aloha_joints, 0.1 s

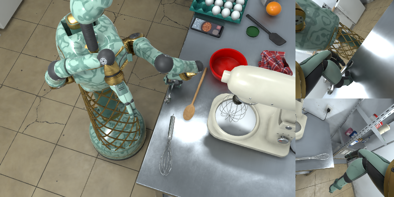R joints 153 -1 75 55 120 93 -127, 379 14 1234, 0 0 -100, 100 0 0, 81, tips 13 -10 103, 18 89 104, 3 90 105. L joints 121 1 -53 114 -132 81 -45, 232 283 899, 16 -15 -98, 69 72 0, 10, tips 15 -24 90, 15 -55 91, 5 -36 63. Torso joints 669. Camera 866 -111 2273, -41 17 -90, 45 89 -3
[2.117, 0.020, -0.930, 1.995, -2.297, 1.412, -0.781, 0.12, 0.015, -0.024, 0.090, 0.015, -0.055, 0.091, 0.005, -0.036, 0.063, 2.671, -0.022, 1.312, 0.957, 2.091, 1.628, -2.208, 1.00, 0.013, -0.010, 0.103, 0.018, 0.089, 0.104, 0.003, 0.090, 0.105, 0.669]

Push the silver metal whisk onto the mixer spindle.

[2.114, 0.023, -0.929, 1.985, -2.298, 1.415, -0.777, 0.03, 0.015, -0.029, 0.090, 0.015, -0.051, 0.091, 0.005, -0.037, 0.062, 2.671, -0.023, 1.312, 0.955, 2.091, 1.628, -2.209, 1.00, 0.013, -0.010, 0.103, 0.018, 0.089, 0.104, 0.003, 0.090, 0.105, 0.669]
